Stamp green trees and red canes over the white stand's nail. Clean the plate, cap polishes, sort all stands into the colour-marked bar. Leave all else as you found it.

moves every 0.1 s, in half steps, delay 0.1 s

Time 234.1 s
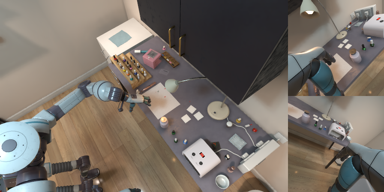C558 R428796258501600500595499531119t521486652i530630654m506630655e355684162 L446788400500600500405500469119t522514652i530370654m506370654e336787449

hold
R500494500e499508490 L500494500e502504494
R500482500e498520474 L500482500e507508486
R500466500e498520466 L500464498e511502477
R500454498e496510468 L500452498e513492475
R500448498e494500472 L500444500e513482475
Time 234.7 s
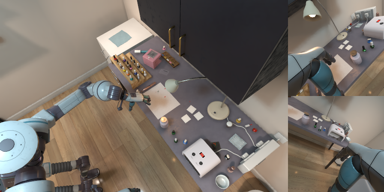C558 R428791258501600500595499531119t521486652i530630654m506630655e355686158 L446782400500600500405500469119t522514652i530370654m506370654e338787446

R498454500500500500500e499494480 L500452502502500500500e509478479
R500456502e501488484 L500456500e505476482
R500460502e501484488 L500460500e503474484
R500458500e499482490 L500458500500500500500e503474486
R500462500e499482490 L500462500e503474486
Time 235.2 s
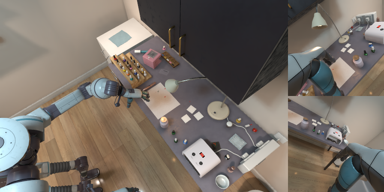C558 R428777258501600500595499531119t521486652i530630654m506630655e354683152 L446769400500600500405500469119t522514652i530370654m506370654e340780440

R500460500e501484490 L500462500e505476484
R502462500e501484490 L502462500e505478482
R502466500e503486490 L502468500e505480480
R500480500e510490493 L500482500e501490480
Re508502494 L500496500e501502482
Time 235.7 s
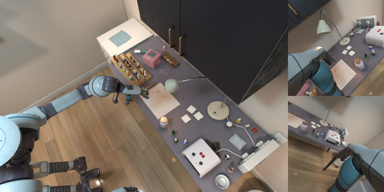C558 R428768258501600500595499531119t521486652i530630654m506630655e355679150 L446760400500600500405500469119t522514652i530370654m506370654e341775435

R500502500 L500504500500500502500
R500502500
L500496500
hold
R500496500500498500500 L494500502500498498500
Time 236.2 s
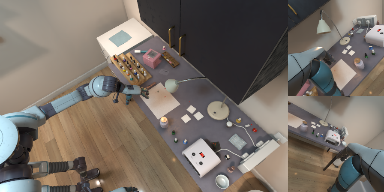C558 R428769258501600500595499531119t521486652i530630654m506630655e355680149 L446761400499600500405499469119t522514652i530370654m506370654e341776434

R502494500502490498500 L481504513502494498500
R504490500504480498500 L462510528502488496500
R504486498504472496500 L440514542504482494500
R506484498506466494500 L425518553505478492500
R508482498505464492500 L417520557505478492500
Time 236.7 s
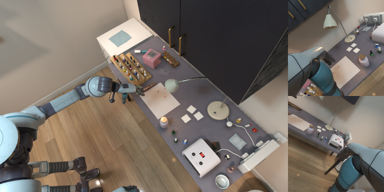C558 R429766258504600504587495549119t521486652i530630654m506630655e350687144 L434764409505600503410505458119t522514652i530370654m506370654e329780440

R510480497505464492500 L417524559506476494500
R510482499506462494500 L417524559506476494500
R510482497506462494500 L417524559506476494500
R508484498506464494500 L417524559506476494500
R506484498506466496500 L417522559506476494500e400498528
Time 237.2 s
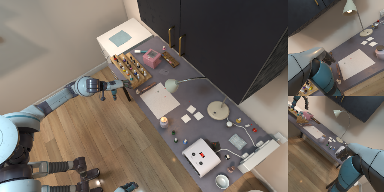C558 R431761258509599511565486575119t521486652i530630654m506630655e345694140 L413770425511599509421515440119t522514652i530370654m506370654e303784449

R508486498504472496500 L419522557506476494500e399492526
R506492498504480498500 L427520553506478496500e407490522
R502496500502490500500 L442518542504482496500e427490515
L460512529502488498500
R500500500498500500500 L479506515502494500500
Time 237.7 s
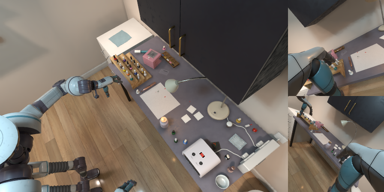C558 R432759258509598515552482583119t521486652i530630654m506630655e346704138 L396774437515598515434521428119t522514652i530370654m506370654e280783454

hold
hold
hold
B501500500
B507498500
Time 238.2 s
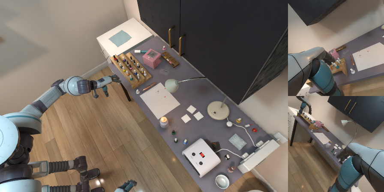C558 R432759258509599514552483583119t521486652i530630654m506630655e346704138 L396774438514598516434521428119t522514652i530370654m506370654e280782455

B517495501
B528491502
B538488503
B547485503
B554483504
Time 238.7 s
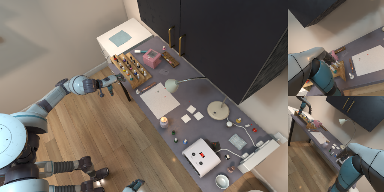C558 R449759259509599514552483584119t521486652i530630654m506630655e364704139 L411774439515598516435522427119t522514652i530370654m506370654e295782455

B559482504
B563481504
B566480504
B566480505
B564480505
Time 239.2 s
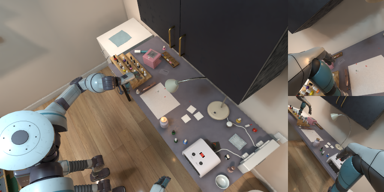C558 R485759263509599515550483585119t521486652i530630654m506630655e401704141 L444774442514598516436521426119t522514652i530370654m506370654e327782456

B561481504
B556483503
B549485503
B540487503
B531490502
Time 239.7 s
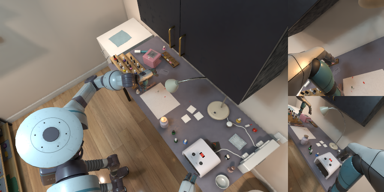C558 R515760266508599515549483585119t521486652i530630654m506630655e432704143 L472775444513598516437521425119t522514652i530370654m506370654e354782457

B521494501
B510497501
hold
hold
hold
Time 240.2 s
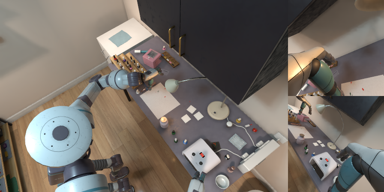C558 R520759267508599515549483585119t521486652i530630654m506630655e439704143 L476774445514598516437521425119t522514652i530370654m506370654e360782457

hold
hold
hold
Li501500500
Li502500500m501500500
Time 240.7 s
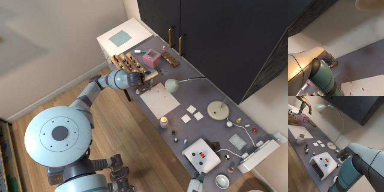C558 R520759267508599515549483585119t521486652i530630654m506630655e439704143 L476774445514598516437521425119t522514652i530370654m506370654e360782457

Li503500500m502500500
Lm503500500
hold
hold
Li501500500
hold
